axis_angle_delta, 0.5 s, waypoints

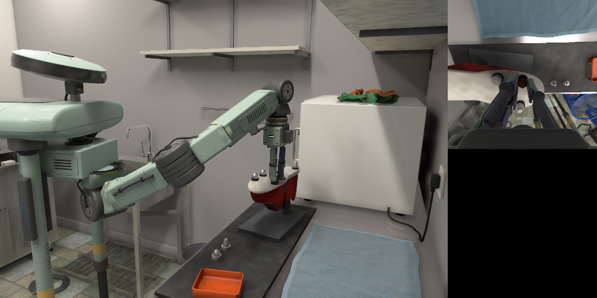R 733 103 1121, 0 1 -100, -28 -96 -1, 16. Base. Camera 779 -895 1406, -19 96 -21, 98 20 0

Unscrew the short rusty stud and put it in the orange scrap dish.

position: 0.0 0.0 0.1; rotation: 0.00 0.00 1.00 52.6; gripper: 0.0
base: 0.0 0.0 0.0
